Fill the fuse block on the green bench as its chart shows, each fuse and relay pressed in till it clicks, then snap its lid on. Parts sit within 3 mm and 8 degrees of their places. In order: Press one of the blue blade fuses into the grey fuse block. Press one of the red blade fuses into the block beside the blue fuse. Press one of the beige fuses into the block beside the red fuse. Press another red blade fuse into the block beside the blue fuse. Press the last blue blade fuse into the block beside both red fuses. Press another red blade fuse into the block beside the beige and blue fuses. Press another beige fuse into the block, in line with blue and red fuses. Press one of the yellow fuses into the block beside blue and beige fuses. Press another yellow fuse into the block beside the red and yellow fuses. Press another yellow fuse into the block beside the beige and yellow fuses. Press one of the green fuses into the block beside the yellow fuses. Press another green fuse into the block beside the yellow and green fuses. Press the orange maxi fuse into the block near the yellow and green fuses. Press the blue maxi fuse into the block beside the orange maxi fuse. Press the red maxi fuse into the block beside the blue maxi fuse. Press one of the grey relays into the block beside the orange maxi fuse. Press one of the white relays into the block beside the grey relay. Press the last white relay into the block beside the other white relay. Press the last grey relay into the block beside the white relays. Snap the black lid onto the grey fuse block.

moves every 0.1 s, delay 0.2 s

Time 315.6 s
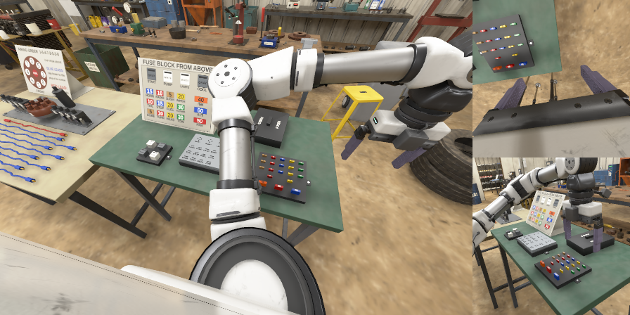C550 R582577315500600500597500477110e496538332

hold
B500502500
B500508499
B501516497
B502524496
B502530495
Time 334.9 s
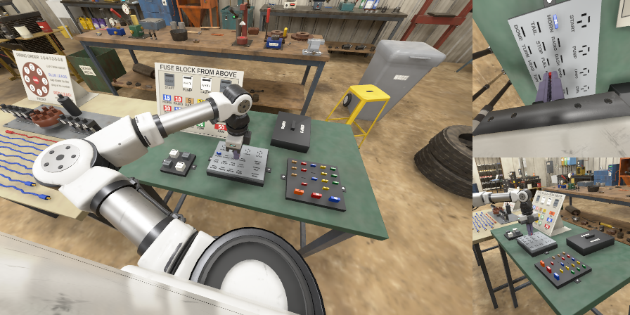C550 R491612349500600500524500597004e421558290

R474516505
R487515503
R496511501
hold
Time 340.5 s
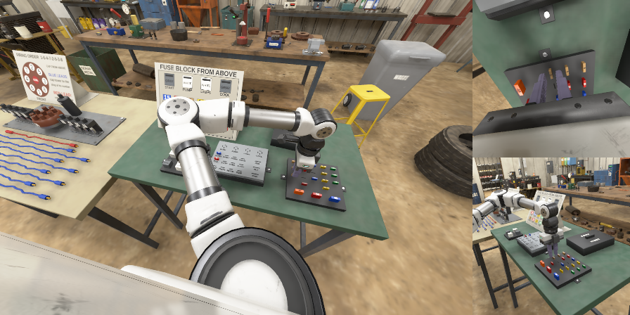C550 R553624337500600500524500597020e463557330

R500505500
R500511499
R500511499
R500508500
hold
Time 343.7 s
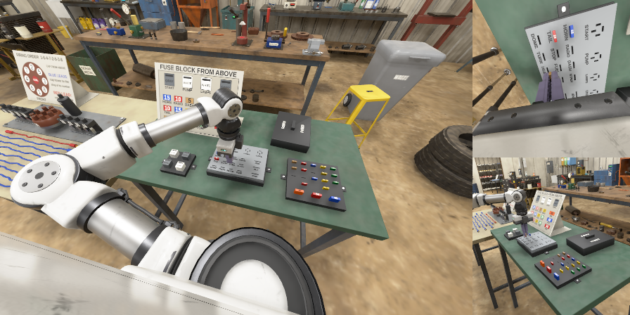C550 R485613344500600500524500597004e417561282

R486515502
R496510501
R500505500
R501502500
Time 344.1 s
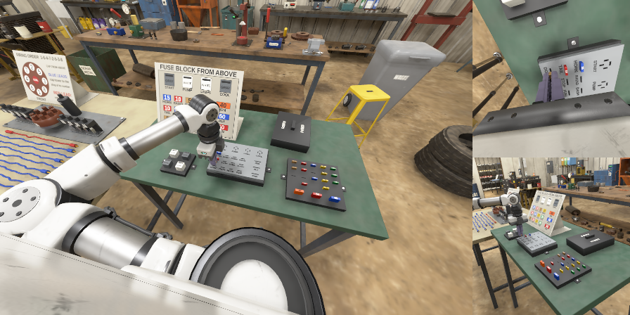C550 R475618345500600500524500597004e415564277

hold
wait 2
R501501499
R501502499
R500503500
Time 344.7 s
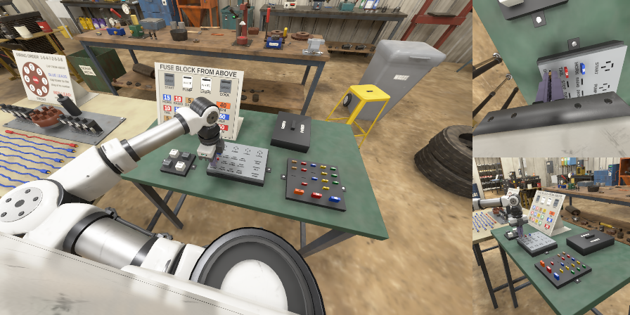C550 R475619345500600500524500597004e415564277

R500505500
R500507500
R500510500
R500512500
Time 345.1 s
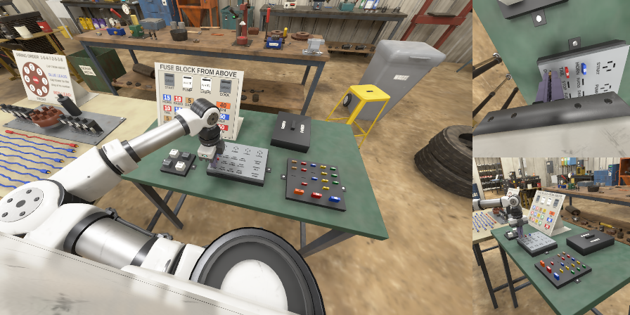C550 R475621345500600500524500597004e415565277

R500511500
R500507500
R500504500
R500501500
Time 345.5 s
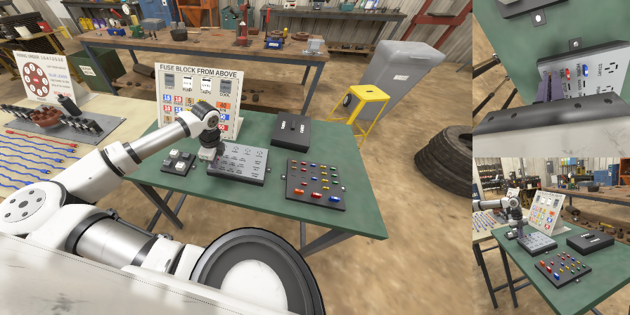C550 R475622345500600501524499597004e415566278

R500500500
hold
hold
R500500500500500500516
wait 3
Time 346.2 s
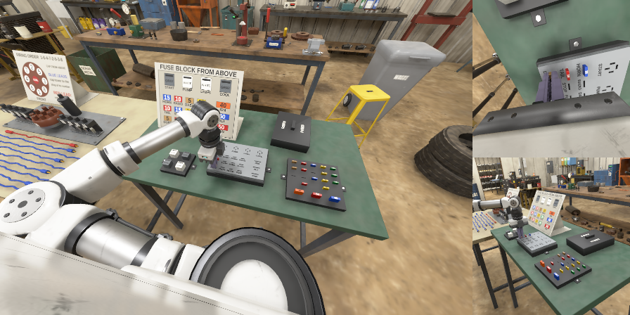C550 R475622345500600500524500597004e415565277

hold
hold
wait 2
R500494500
R503487500
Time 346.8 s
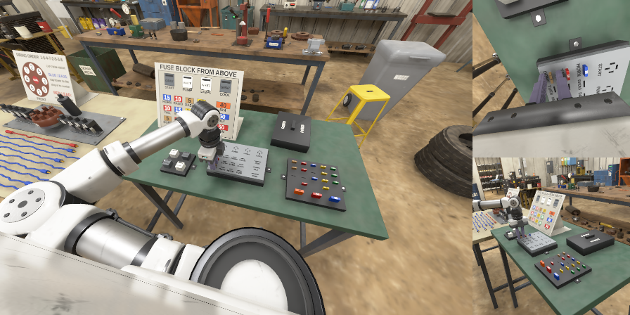C550 R475622345500600500524500597020e415565277

R515484500
R529485499
R541490499
R548495499
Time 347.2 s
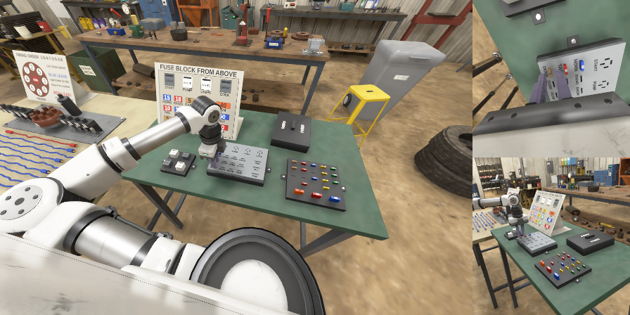C550 R479617345500600500524500597020e417562282

R551499499
R551500499
R552500499e526499540
R552500499e529498539
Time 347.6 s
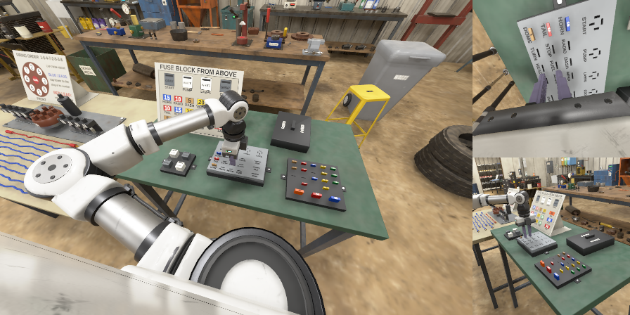C550 R500615344499600500524500597020e425558297

R552500499e531496537
R551500499
R551500499
R551500499
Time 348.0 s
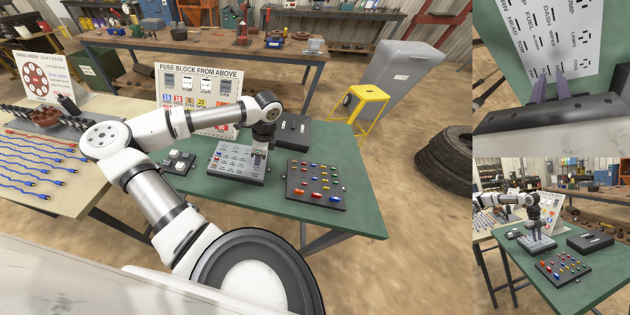C550 R519615344500600500524500597020e436557310

R552500499
R552501499
R551503499
R548507499
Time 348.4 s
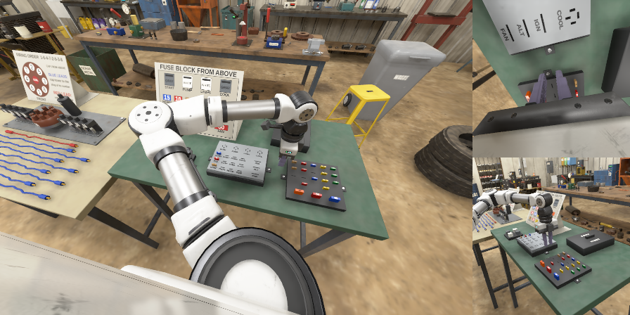C550 R545615343499600500524500597020e459555327

R537514499
R523519499
R510516500
R503511500
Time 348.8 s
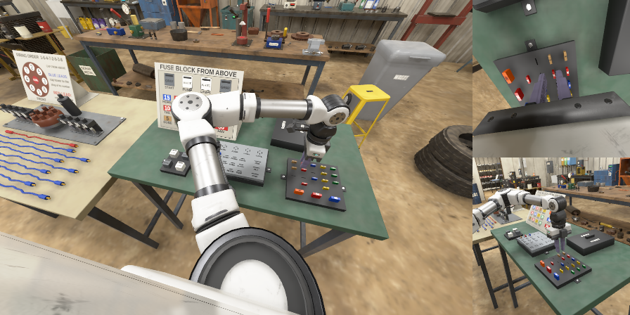C550 R561618343499600500524500597020e472556333

R500506500
hold
hold
hold
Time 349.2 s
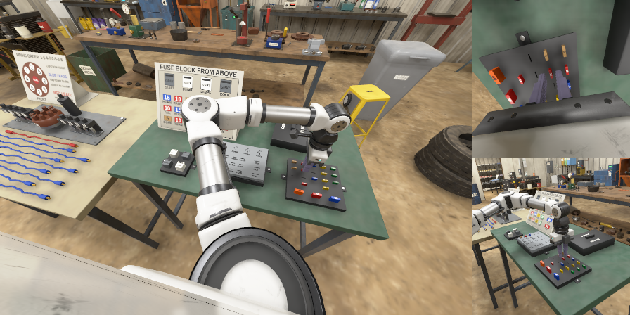C550 R564623343500600500524500597020e475558335

R499505500
R499511500
R500512500
R500508500
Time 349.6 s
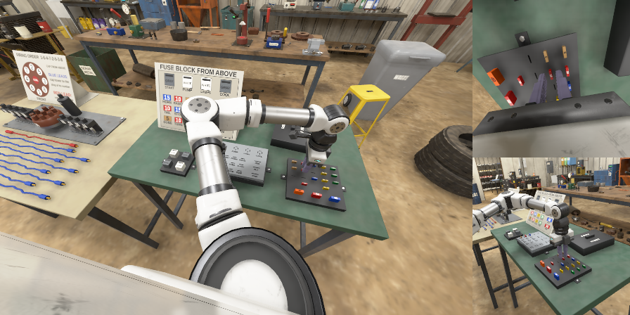C550 R564626343500600500524500597020e474560335

R500504500
hold
hold
R500500500500500500480
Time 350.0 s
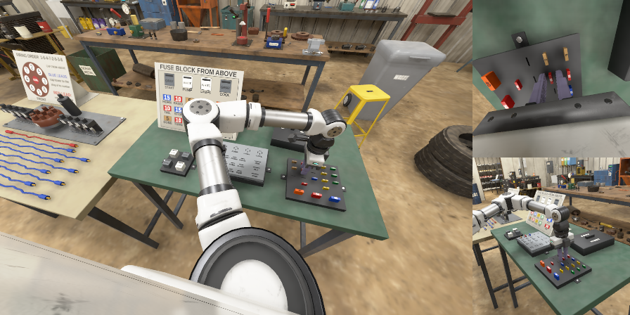C550 R564628343500600500524500597020e475561335

hold
hold
hold
hold
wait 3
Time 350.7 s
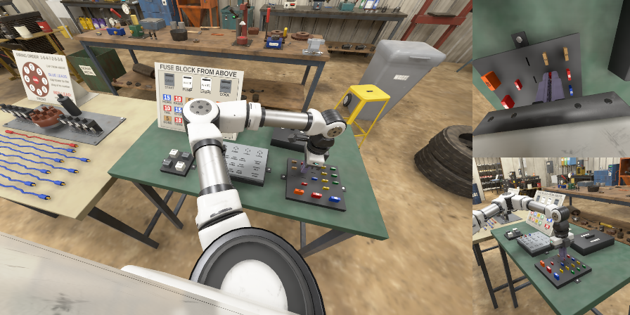C550 R564628343500600500524500597004e475561335

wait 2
R500493500
R499484500
R494473501
R486466502
R470471506
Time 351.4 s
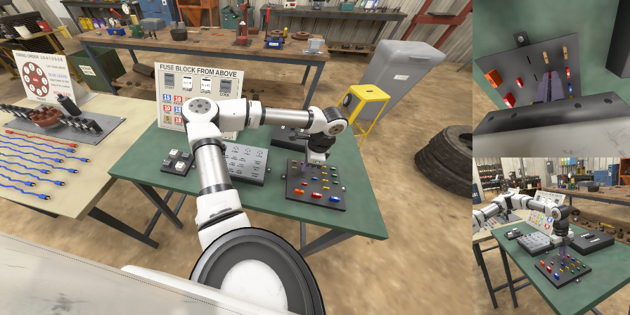C550 R564623343500600500524500597004e473557334

R456481509e459496482
R448491510
R446497510
R446499511
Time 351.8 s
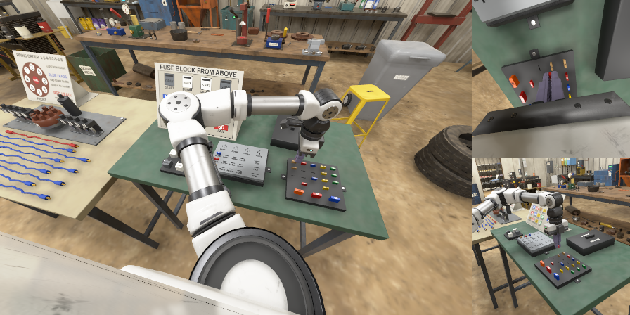C550 R549612346500600500524499597004e458554327

R446500511
R446501510
R446501510
R446500511
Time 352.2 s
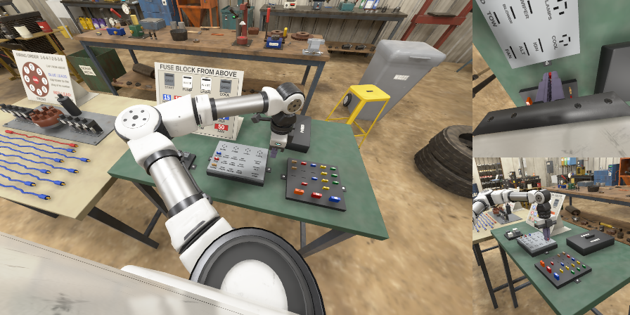C550 R526612350500600500524500597004e440556314

R446500511
R446501511
R449504510
R459511508
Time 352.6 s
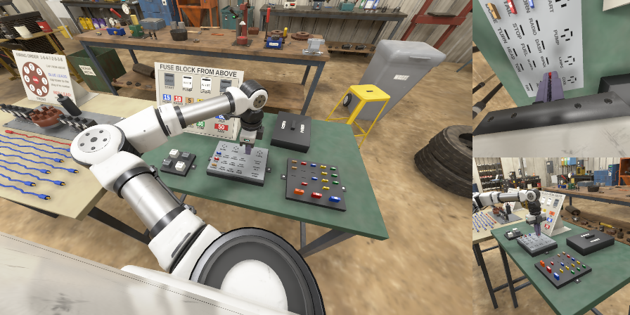C550 R502612355500600500524500597004e427559301

R472516506
R486515503
R496511501
R500506500
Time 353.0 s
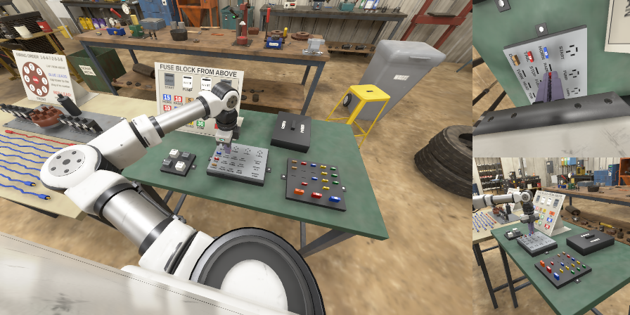C550 R487617358500600500524500597004e423562294

hold
hold
R501500500
R502501500
R501502500
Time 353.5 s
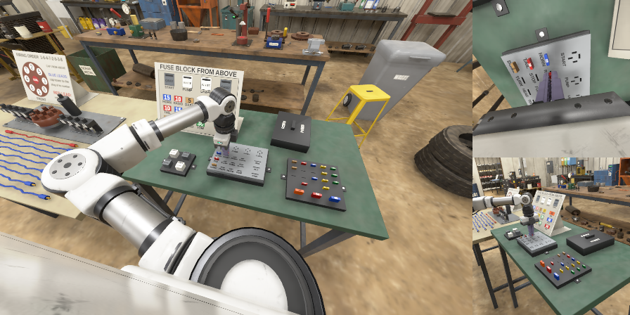C550 R486619358500600500524500597004e423563294

R500503500
R500505500
R500507501
R500509501
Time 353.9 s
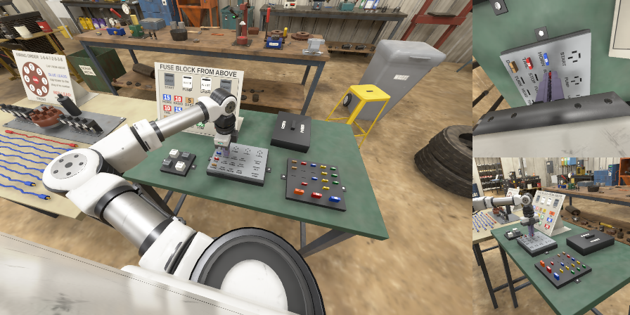C550 R487620358500600500524500597004e423563294

R500511501
R500511500
R500508500
R500503500
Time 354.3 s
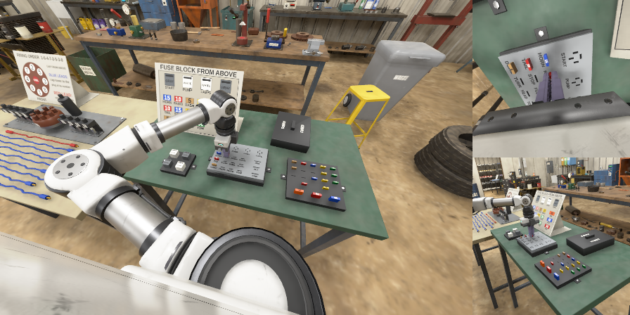C550 R487622358500600500524500597004e422564295

R500500501
hold
hold
R500500500501500500516
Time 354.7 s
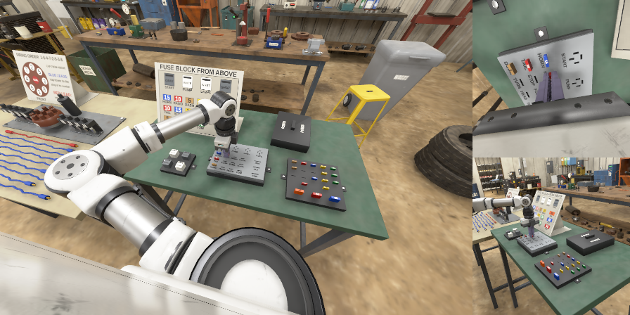C550 R487622358500600500524500597004e422564294

hold
hold
hold
hold
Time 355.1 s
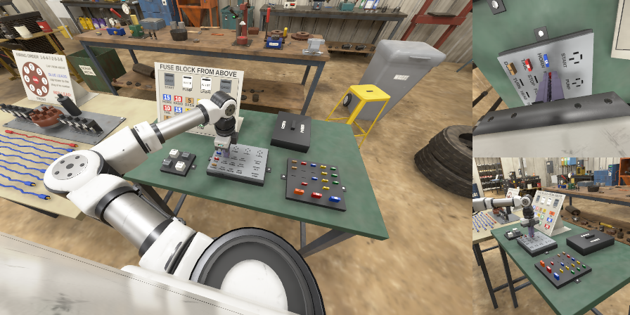C550 R487622358500600501524499597007e422564294

hold
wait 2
R500493500
R503487500
R514484496
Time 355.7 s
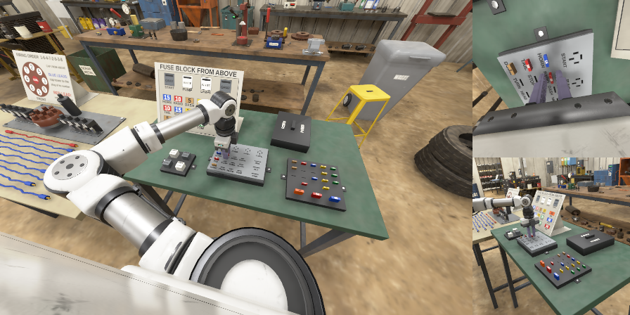C550 R487622358500600501524499597020e422564294

R528485492
R540491488
R546496486e518497525
R548499485
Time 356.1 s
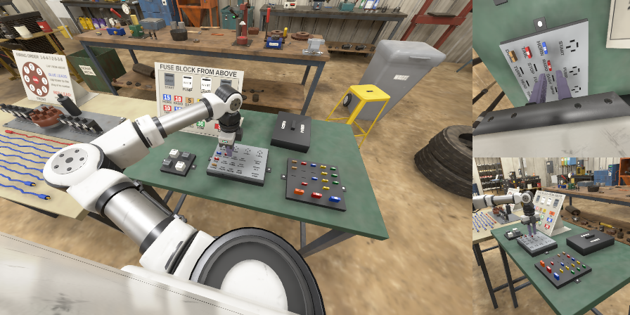C550 R493616356500600501524499597020e425561297

R549500485
R549500485
R549501486
R549501486
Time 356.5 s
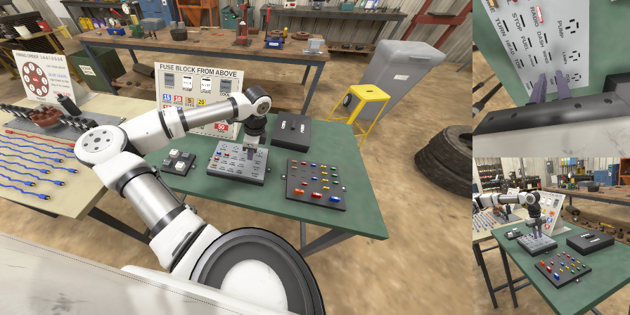C550 R513615350500600501524499597020e433559308

R548500485
R548499485
R549500486
R549500486
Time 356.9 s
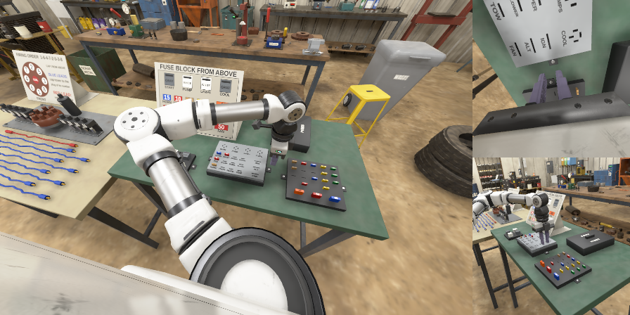C550 R534615344499600501524499597020e447556320

R549500485
R548503485
R546507486
R535514490
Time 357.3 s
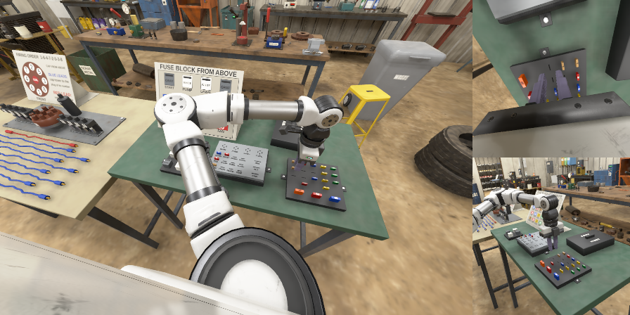C550 R558615336499600501524500597020e471554332

R522519494
R510516497
R503511500
R500505500
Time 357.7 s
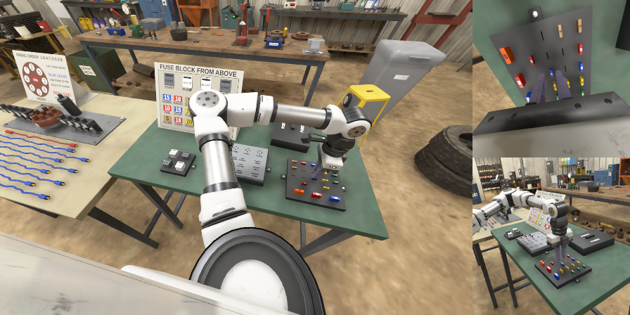C550 R571621332499600501524500597020e482556336

R500502500
hold
hold
R500506500
R500511500e499510502
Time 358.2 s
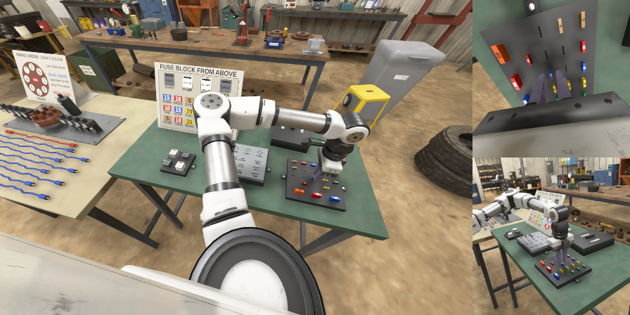C550 R572623332500600501524499597020e482557336

R500511499e500510502
R500508500e500505501
R500504500
hold
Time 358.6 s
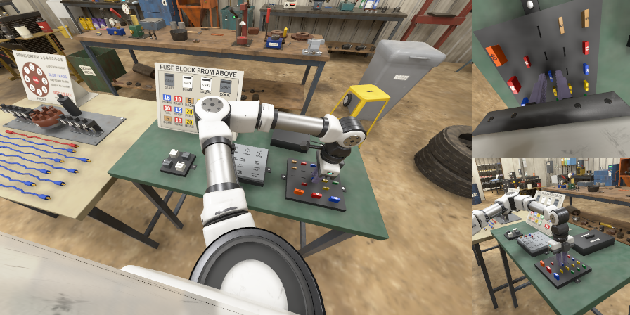C550 R572627332500600501524499597020e482561337

R500500500500500500480
hold
hold
hold
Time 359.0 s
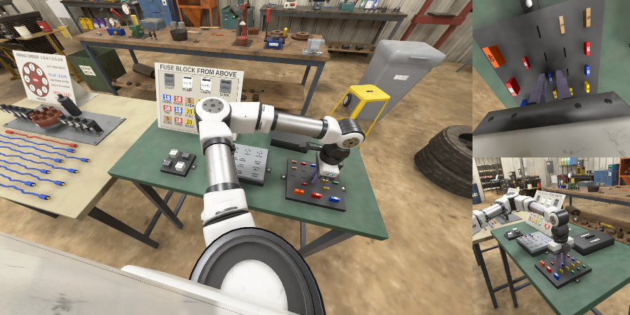C550 R572628332500600501524499597019e482561337

hold
hold
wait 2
R500493500
R499484500
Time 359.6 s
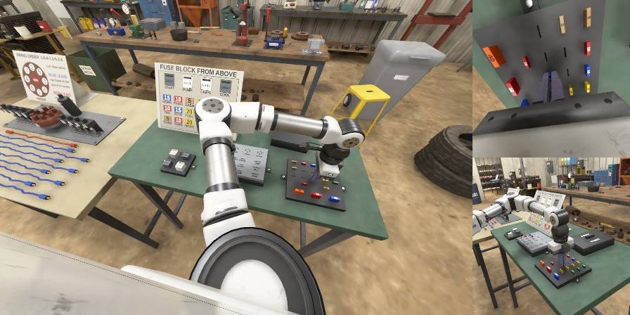C550 R572628332500600501524500597004e482561337

R494473501
R486467503
R471471506
R458481509
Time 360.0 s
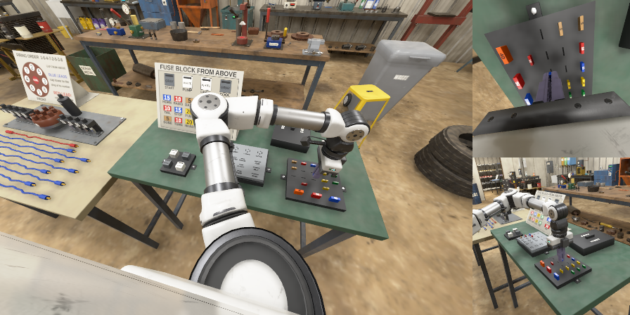C550 R569618333500600501524499597004e478555335

R450490510
R448497511
R448500511
R447501511
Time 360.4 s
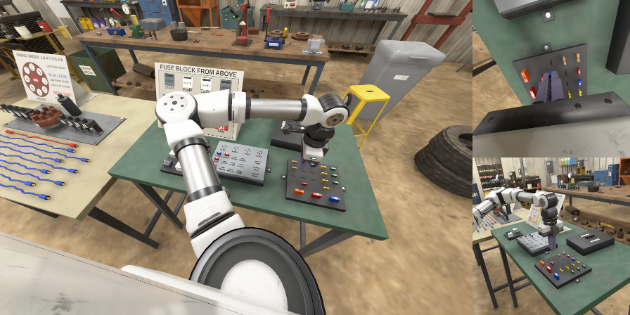C550 R549612337500600501524499597004e459554327

R447500511
R448500510
R448500511
R447500511
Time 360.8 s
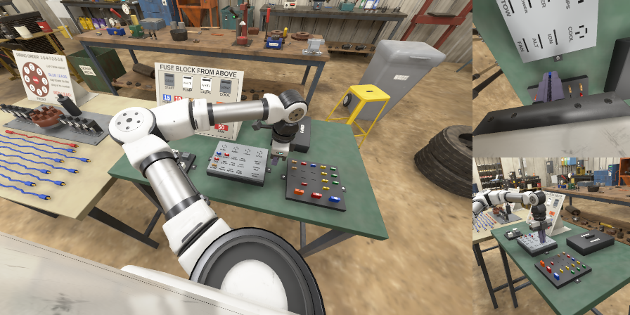C550 R526612342500600501524499597004e440556314

R447500511
R448501511
R448502511e477511468
R450504511
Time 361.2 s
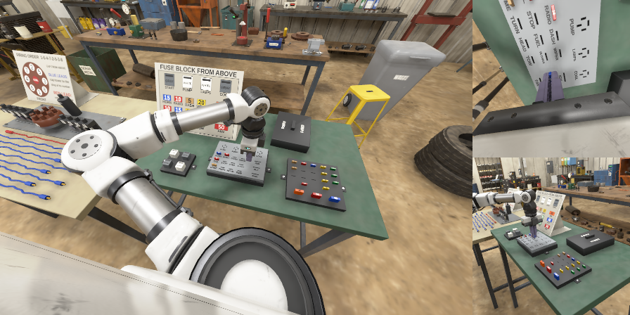C550 R506612346500600501524499597004e429558302

R460510509
R473516506
R487516502
R496511501500500500500
